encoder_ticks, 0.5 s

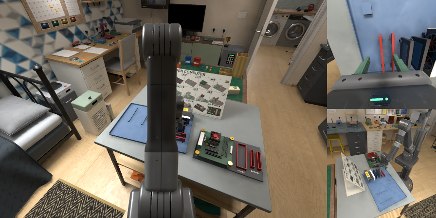R joints 2 44 102 0 34 106, 480 -82 65, 0 0 -100, 95 -31 0, 68. Torso joints 474. Base. Camera -84 -3 744, 76 -2 -65, -3 -100 0
2074,2553,3209,2050,2431,3251,68,474,0,0,2048

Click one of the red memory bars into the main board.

2075,2555,3206,2052,2434,3249,28,474,0,0,2048
